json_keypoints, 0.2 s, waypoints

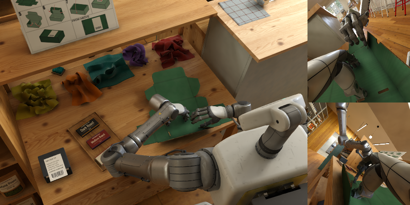R 472 -34 69, 10 74 -67, 9 66 74, 68, tips 12 10 134, 25 93 135, 6 94 135, -11 94 131. L 539 50 18, 1 -1 -100, -15 99 -2, 79, tips 11 -3 134, 25 -98 135, 7 -99 136, -11 -99 131. Base. Camera -277 500 1433, 55 -21 -81, -29 -95 5
{"right": {"points": [459.7, -122.7, 149.4, 467.6, -63.5, 36.4, 475.4, -5.2, 101.6], "thumb": [11.9, 9.6, 134.0], "index": [25.2, 93.5, 135.2], "middle": [6.3, 93.6, 135.4], "ring": [-11.1, 94.1, 131.3]}, "left": {"points": [536.9, 52.1, 138.1, 531.4, 99.3, 17.3, 546.0, 1.4, 19.0], "thumb": [10.9, -3.2, 133.7], "index": [24.7, -98.1, 135.2], "middle": [6.6, -98.9, 135.7], "ring": [-11.0, -99.0, 131.3]}, "base": [0.0, 0.0, 0.000]}

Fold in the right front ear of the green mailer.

{"right": {"points": [450.8, -163.6, 164.3, 458.5, -104.9, 50.8, 466.5, -45.6, 117.3], "thumb": [11.9, 7.6, 134.0], "index": [25.2, 93.7, 135.2], "middle": [6.3, 93.8, 135.5], "ring": [-11.1, 94.3, 131.3]}, "left": {"points": [535.5, 52.3, 129.7, 530.2, 93.9, 9.6, 542.6, 10.5, 9.7], "thumb": [11.8, -7.1, 134.0], "index": [24.7, -98.1, 135.3], "middle": [6.6, -95.9, 135.7], "ring": [-10.9, -98.8, 131.2]}, "base": [-0.2, -0.2, 0.000]}
